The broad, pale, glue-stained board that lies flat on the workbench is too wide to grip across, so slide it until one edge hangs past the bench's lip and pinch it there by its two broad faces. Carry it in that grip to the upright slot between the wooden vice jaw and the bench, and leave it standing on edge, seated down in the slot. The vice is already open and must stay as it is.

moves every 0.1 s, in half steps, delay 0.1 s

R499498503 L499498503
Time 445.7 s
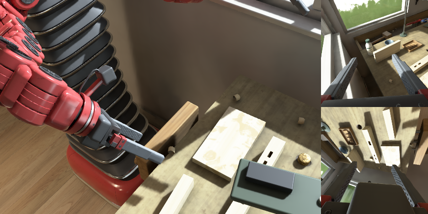C549 R483640344562578509449530581080e419607376 L589628434545538419411508455080e524637490

R499492503 L498494501
R499480503e501482497 L499480503e502482499
R499460503e501464497 L499460503e502464499
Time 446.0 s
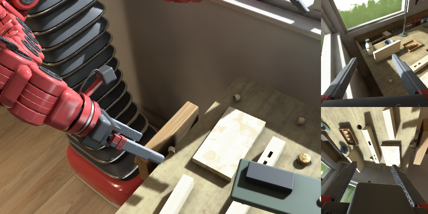C549 R483640344562578509449530581080e419607376 L589628434545538419411508455080e524637490

R498442504e500448496 L498442504e504446500
R498434504e500442496 L498436504e504442500
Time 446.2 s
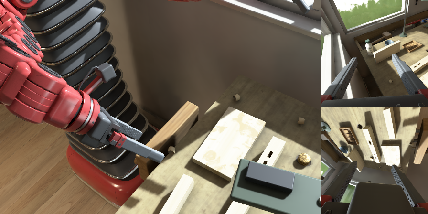C549 R483636344562578509449530581080e419602376 L589624434545538419411508455080e524632490

R498436504e500442496 L498438504e504442500
R499442503e501444497 L499440503e502444499
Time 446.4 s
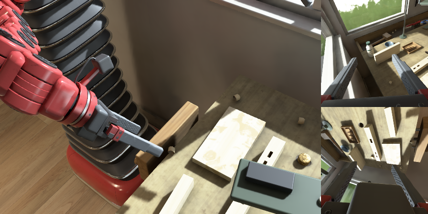C549 R483632344562578509449530581080e419600376 L589621434544538419411508455080e524630490

R499444503e501446497 L501444502e502446499
R499450503e502450499 L498448501e500450500
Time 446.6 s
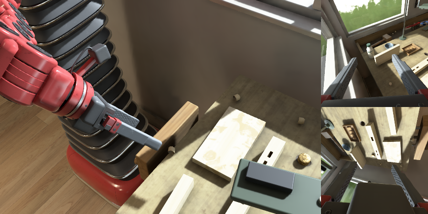C549 R483627344562578509449530581080e419595376 L589616434544538419411508455080e524625490

R499462503e502458503 L499462503e497462502
hold
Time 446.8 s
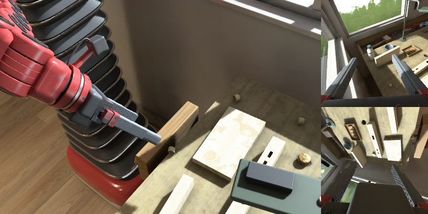C549 R483622344562578509449530581080e419589376 L589610434544538419411508455080e524619490

L499492503
hold
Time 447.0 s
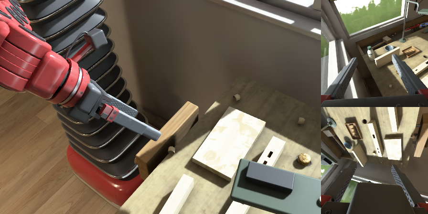C549 R483621344562578509449530581080e419588376 L589609434545538419411508455080e524618490

hold
hold
